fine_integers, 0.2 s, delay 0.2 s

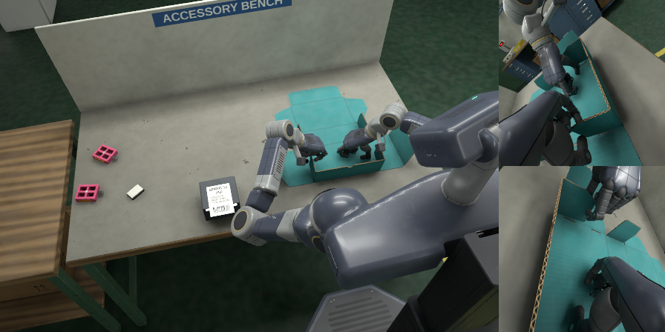R 507 -51 2, -6 -12 -99, 47 88 -13, 22, tips 16 22 106, 16 74 108, 6 44 74, -10 40 66, -21 39 59. L 502 114 46, 7 0 -100, -11 99 0, 9, tips 14 -29 106, 18 -61 108, 6 -44 63, -10 -40 58, -22 -40 53. Base. Camera -312 444 1172, 60 -8 -79, -22 -97 -6
50666,-5121,250,-7524,-30160,2006,2216,1607,2153,10599,1633,7388,10788,602,4351,7425,-958,4005,6611,-2128,3906,5944,50211,11435,4567,-1636,30623,-9,871,1367,-2882,10614,1824,-6140,10821,645,-4364,6301,-953,-4008,5835,-2203,-4027,5257,0,0,0

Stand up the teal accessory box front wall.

50237,-5585,-1141,-7396,-30004,2628,2467,1610,2144,10600,1533,7719,11362,602,4353,7435,-959,4007,6621,-2146,3907,5973,50133,11482,4181,-1613,30680,71,1722,1635,-2462,10602,1705,-6996,10785,598,-4433,7883,-959,-4044,6414,-2135,-3937,5796,-7,-12,-4
